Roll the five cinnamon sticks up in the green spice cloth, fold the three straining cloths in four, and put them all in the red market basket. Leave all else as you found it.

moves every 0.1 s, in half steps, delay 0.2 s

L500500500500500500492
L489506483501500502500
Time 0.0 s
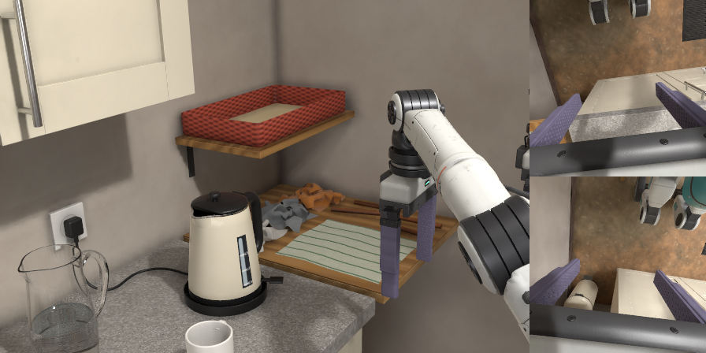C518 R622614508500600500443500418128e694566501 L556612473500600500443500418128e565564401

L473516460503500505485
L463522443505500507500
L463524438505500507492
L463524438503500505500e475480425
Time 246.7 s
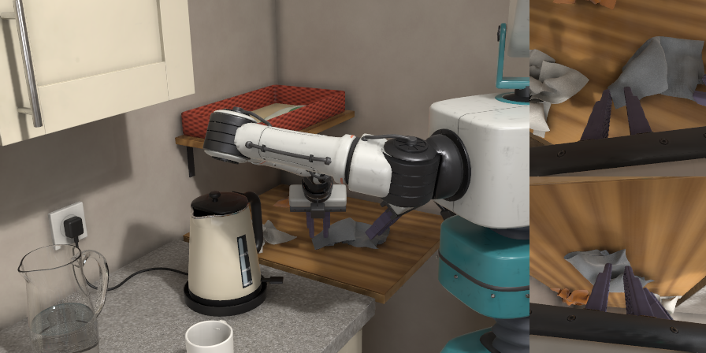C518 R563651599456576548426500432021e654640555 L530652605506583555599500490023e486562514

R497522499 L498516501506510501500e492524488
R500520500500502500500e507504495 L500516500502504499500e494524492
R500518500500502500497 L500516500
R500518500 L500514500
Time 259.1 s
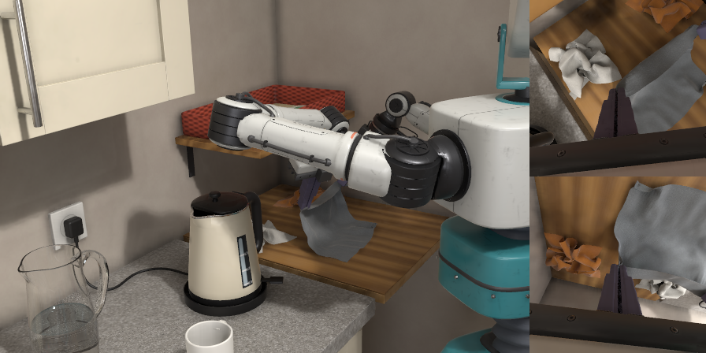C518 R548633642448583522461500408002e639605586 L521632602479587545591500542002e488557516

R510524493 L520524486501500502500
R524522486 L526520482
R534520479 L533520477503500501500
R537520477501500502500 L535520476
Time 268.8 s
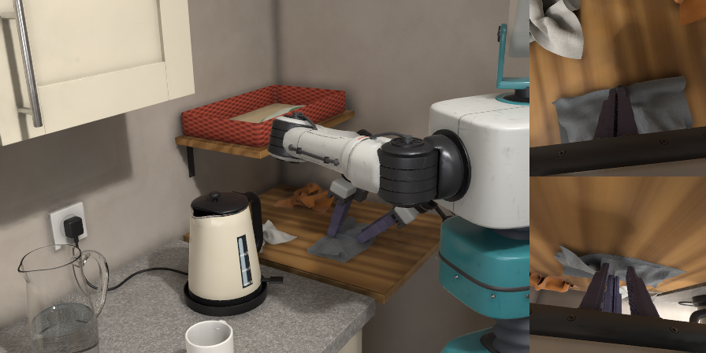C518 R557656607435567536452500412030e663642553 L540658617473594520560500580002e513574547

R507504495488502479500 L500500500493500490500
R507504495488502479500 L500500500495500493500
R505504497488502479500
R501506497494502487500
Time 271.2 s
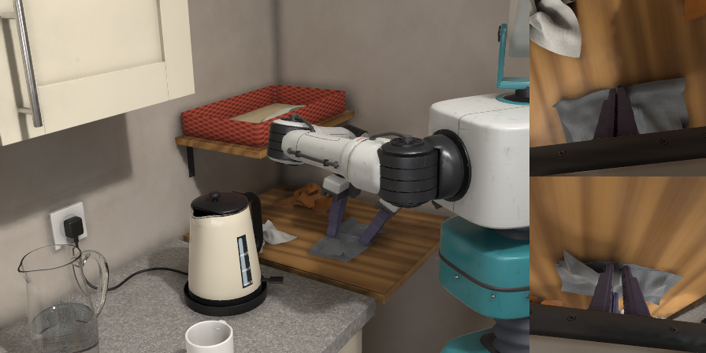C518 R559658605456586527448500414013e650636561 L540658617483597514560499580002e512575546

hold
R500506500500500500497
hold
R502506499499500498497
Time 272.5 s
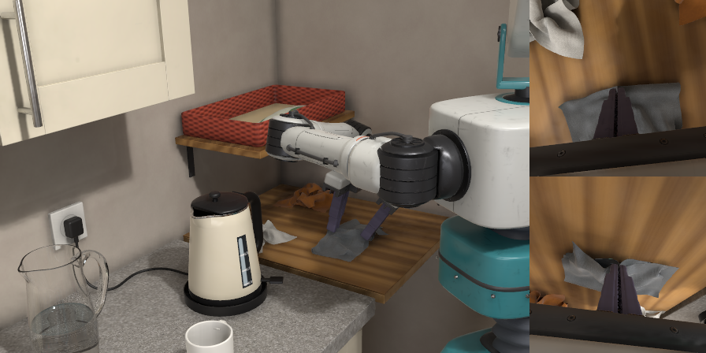C518 R559654605453584528448500414002e650636561 L540654617480597516560499580002e512572546

R504462499506498508500 L502464496505502507500
R506460498506498508500 L503462498505502507500
R505460497505498507500 L503462498505502507500
R505460497503498508500 L503460498503502505500e502470499
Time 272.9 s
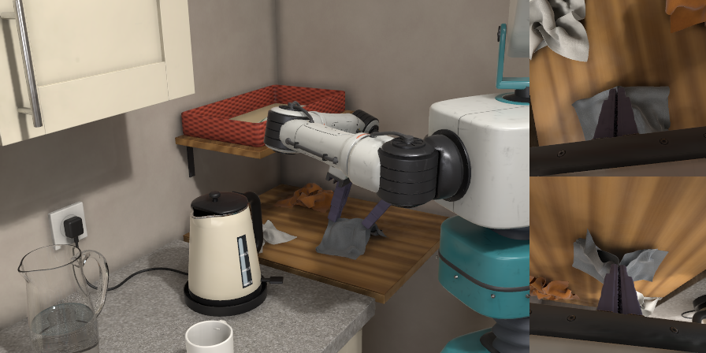C518 R560646605448580530449500414002e651636562 L541646617476595519561499579002e511568546

R503458498503500508500 L502460499503500505500
R503458498505500507500e493498500 L503458498503500505500
R504456495505498507500 L503458498503502505500
R504456495505498507500 L502458499503502505500
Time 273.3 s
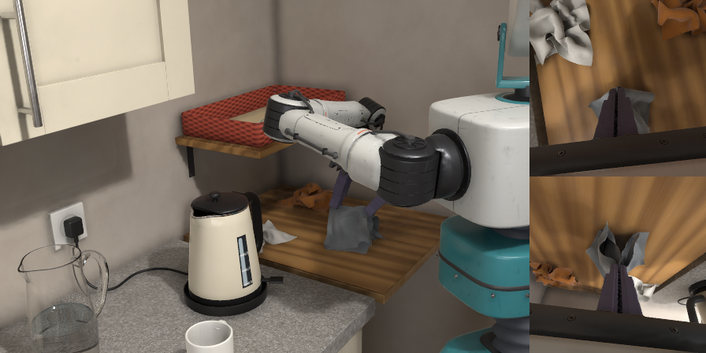C518 R561637604443576532450500413003e652635562 L541637616472593523562499579002e511562545

R503456498503498505500 L502456499505502507500
R503458498502498506500 L502458499
R502474499 L502474499501500504500
R502492499
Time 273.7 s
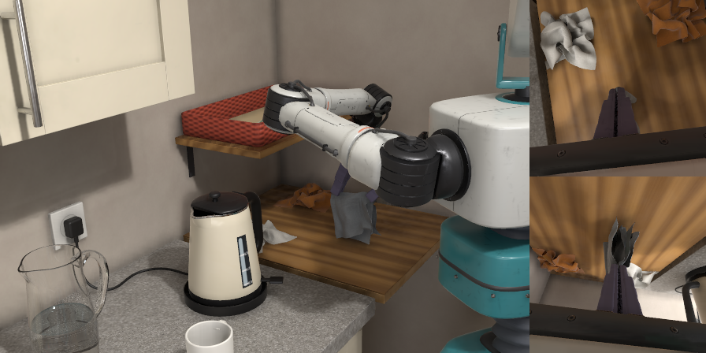C518 R562627603439572534451500413003e650634564 L542628616469591526563499578002e511557544

L498502501500500500500
hold
hold
hold
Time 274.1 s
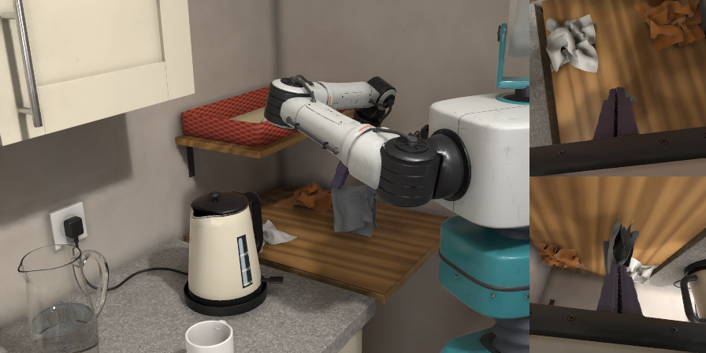C518 R562624603438571534452499413003e649633565 L542624616467591526563500578002e512555544

hold
hold
hold
L500500500
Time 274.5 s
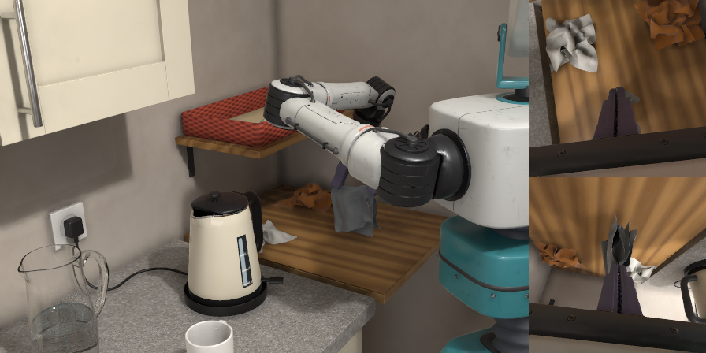C518 R562624603438571534452499413003e649633565 L542624616468591526563500578002e512555544

hold
hold
hold
R498464508503500505500 L498466511502506503500
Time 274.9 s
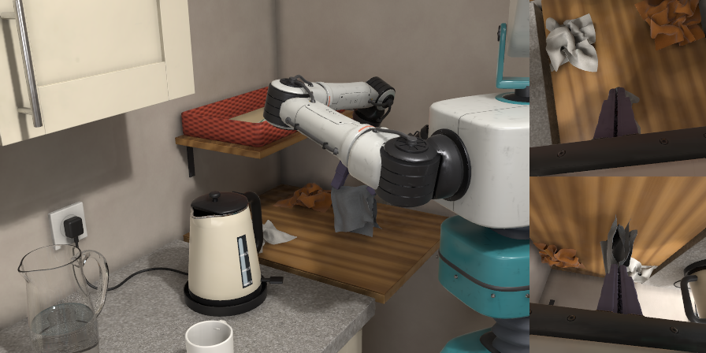C518 R562624603438571534452499413003e649633565 L542624616468591526563500578002e512555544

R498430518506498508500 L496432519506510505500
R497416521506498508500 L497418521507512507500
R497418521505498511500 L499418523507512507500
R497418521505498511500 L497420524507512507500
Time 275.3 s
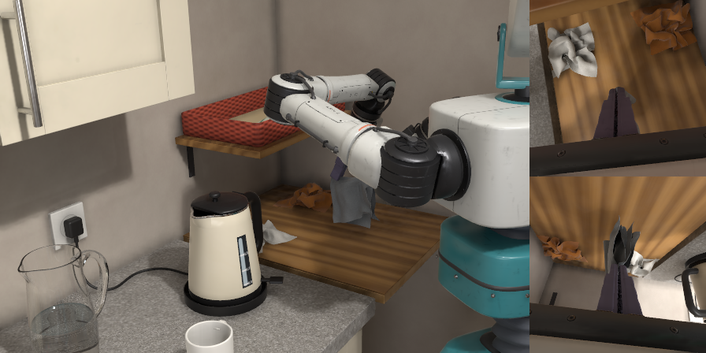C518 R561616605436568535452500412003e647631567 L542617618467590530566499575002e512552544

R497418521505498511500 L497420524506512508500
R497418521505498511500 L499420523506514508500
R499418520507498510500 L499420523507514507500
R499418520507498510500 L497418521509512506500
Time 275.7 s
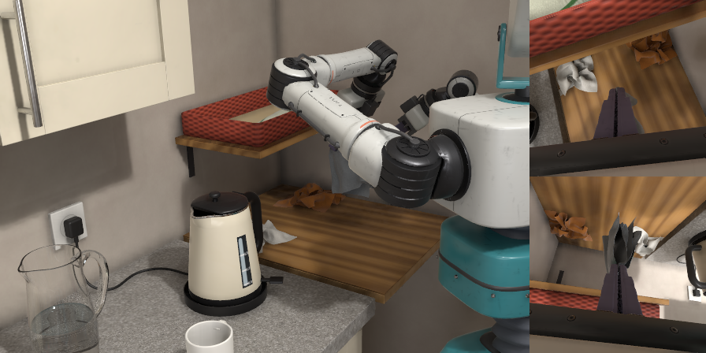C518 R561598610430562536454499411003e642622574 L542599623466586537573500569002e514544542

R499418520505498511500e491454533 L497418521509510506500
R499416520505498511500e502450538 L497418521510512508500e514464488
R500416522505498511500e501448533 L499420523510512508500
R499416520505498511500 L497418521510512508500
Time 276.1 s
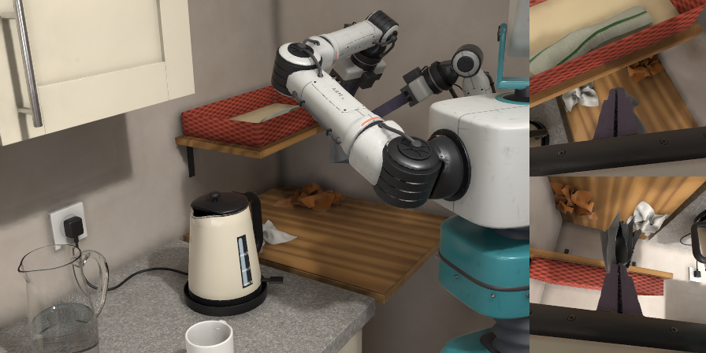C518 R560582614426555537455500411003e639613581 L542583627466583544578499562002e517538541

R499416520505498511500 L496418522509512506500
R500416522506500513500 L496416522509512506500
R502416521506500513500 L499418523512510507500
R501416519506498513500 L499418523512510507500
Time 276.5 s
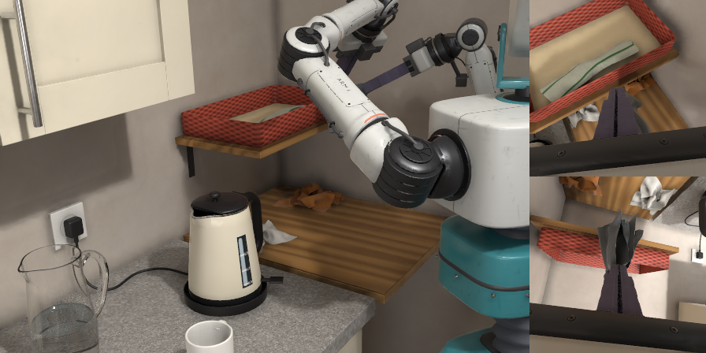C518 R560562619420547538457499410003e638601588 L541562632467577554584499554002e520531538

R501420519505498511500 L496422519510510508500
R502450511 L495454513506508505500
R502482503 L497486507
hold
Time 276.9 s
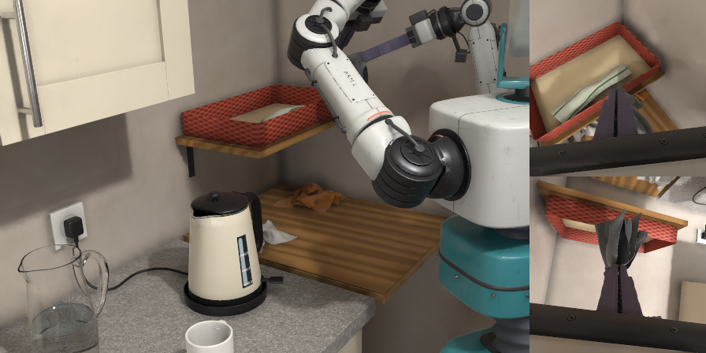C518 R560544624416539538458499409003e636590591 L541544636468572562589499546002e525525537

hold
hold
hold
hold
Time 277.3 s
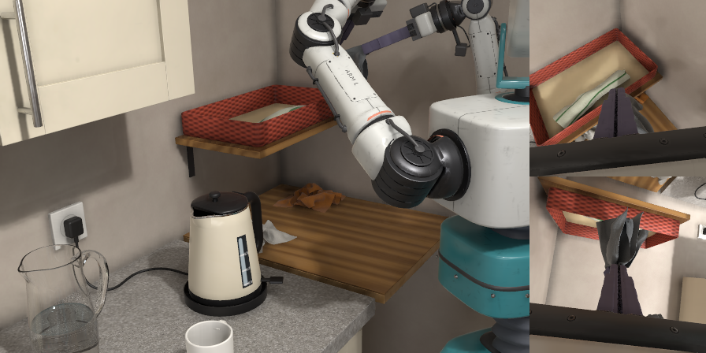C518 R560541624416538539458499409003e636588591 L542542637469571563589500545002e525525537

hold
hold
hold
hold
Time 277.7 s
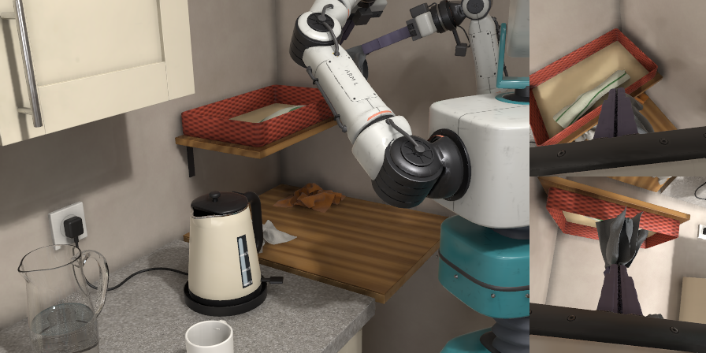C518 R560541624416538539458499409003e636588591 L542542637469571563589500545002e525525537

hold
B501500502
B508500514
B517500532
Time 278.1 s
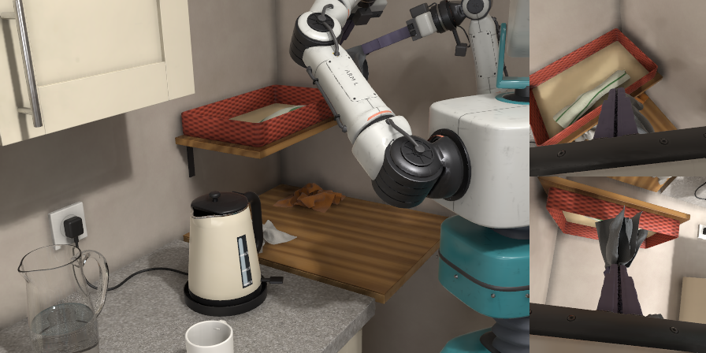C518 R560541624416538539458499409003e636588591 L542542637469571563589500545002e525525537

R495504503 L489508505500498500500 B525501547
R494504502500500500500 L486508505 B528502552
B526501547
B518500533
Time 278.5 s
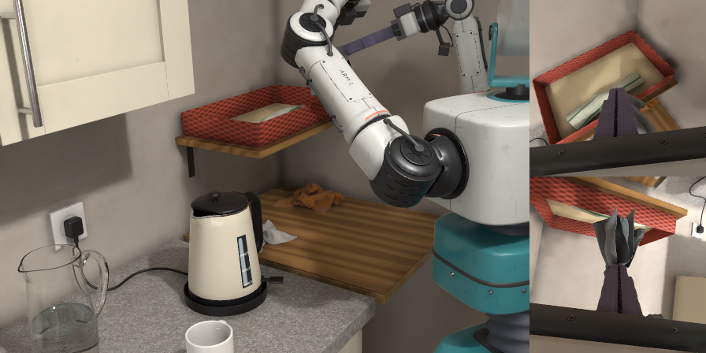C518 R546541625413538531466499406003e625588599 L527542636463571560585500553002e519525535

L502502499 B508500514
R509498499 L504502499
hold
hold
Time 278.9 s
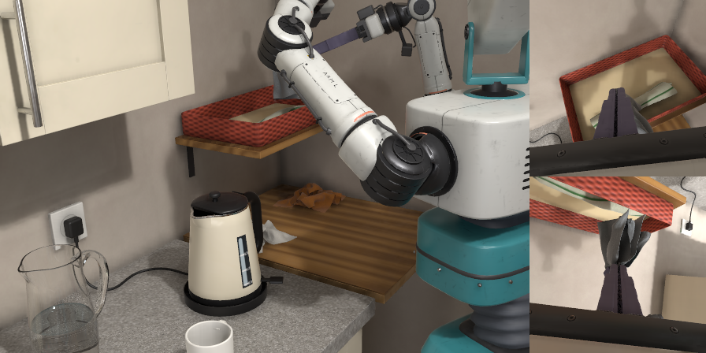C518 R529542624410538522476499403003e610588606 L508542633457571556579500561002e511525532

R501502502
L495504503
R503500501
hold
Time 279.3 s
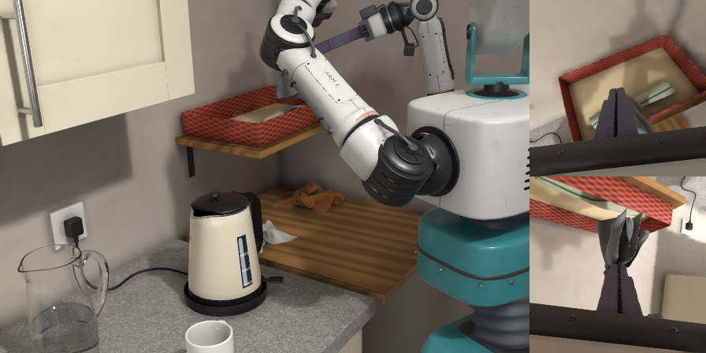C518 R530541624410538522476499403003e611588606 L510542633457571556579500561002e512525532

L496504501
hold
R500500500 L500500500500500500500
hold
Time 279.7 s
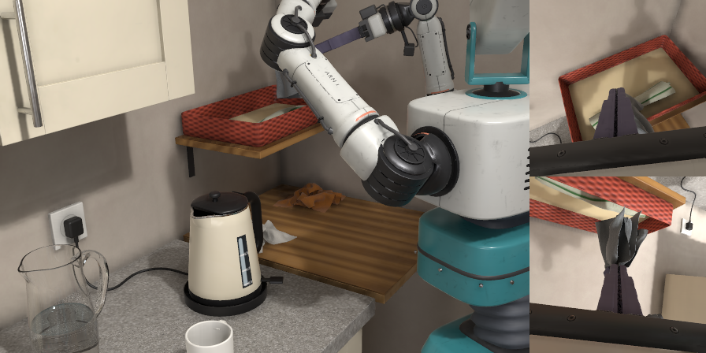C518 R530541624410538522476499403003e611588606 L510542633457571556579500561002e512525532

hold
hold
hold
hold
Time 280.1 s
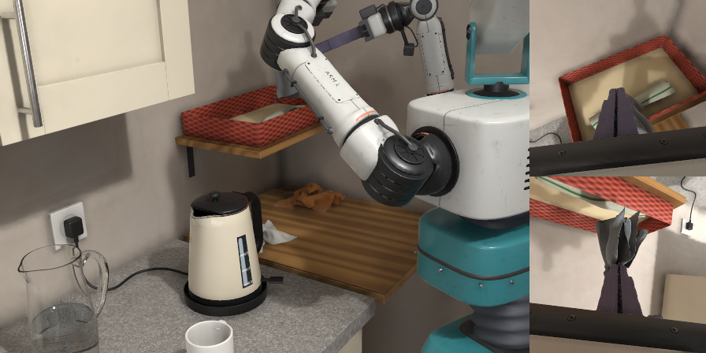C518 R530541624410538522476499403003e611588606 L510542633457571556579500561002e512525532

hold
hold
hold
hold
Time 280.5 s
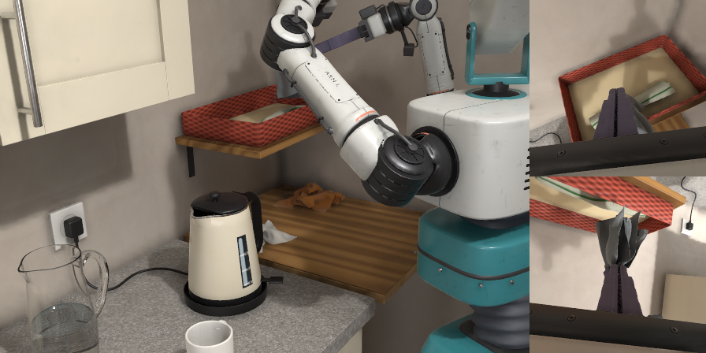C518 R530541624410538522476499403003e611588606 L510542633457571556579500561002e512525532

hold
hold
hold
hold
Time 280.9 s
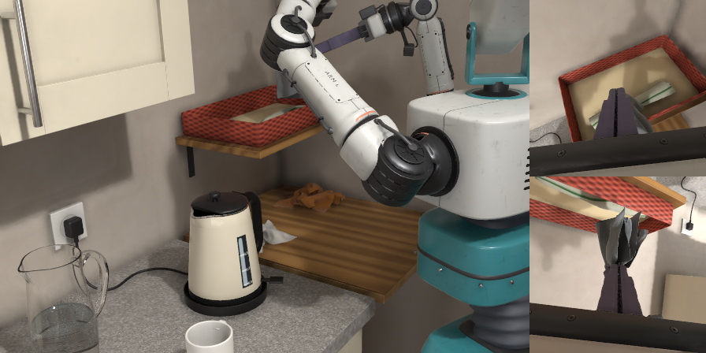C518 R530542624410538522476499403003e611588606 L510542633457571556579500561002e512525532

hold
hold
hold
hold
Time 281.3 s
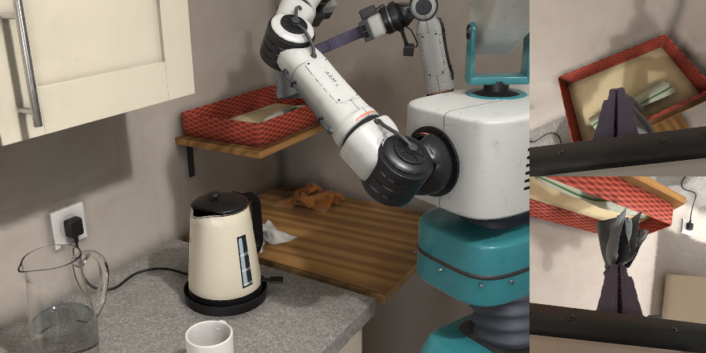C518 R530542624410538522476499403003e611588606 L510542633457571556579500561002e512525532

R481500522500502500500 L481502530505512504500
R461502546501504502500 L465502558511524505500
R450506554501506502500 L455506569511530505500
R451504553501506504500 L456506567512530507500
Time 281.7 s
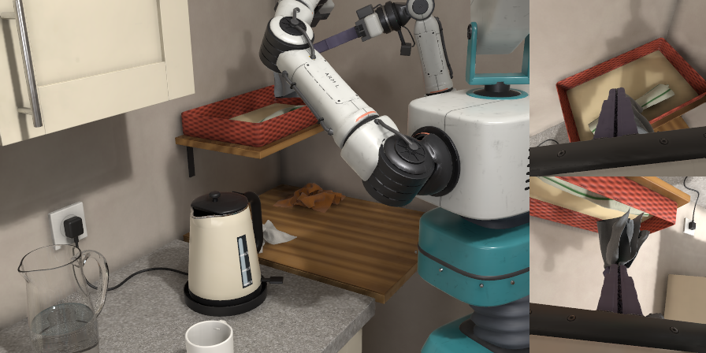C518 R527541627410538523475500403003e611588606 L508542638460569560583500556002e511526533

R459502550501506504500 L461504563515530507500
R461502549502506503500 L463504559513530505500
R459504547502508503500 L461506556513528505500
R461506546502506503500 L461508556513526505500
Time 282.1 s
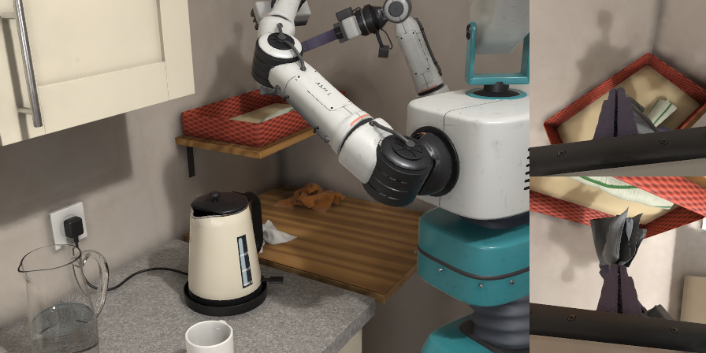C518 R517543639411536527471499404003e610585606 L499543652473562574594499535002e507533535

R468512541501502502500 L465516548511520505500
R474522537 L469522540508512504500
R475528534499498498500 L472530536507508503500
R475532531501496497500 L470534535508506502500
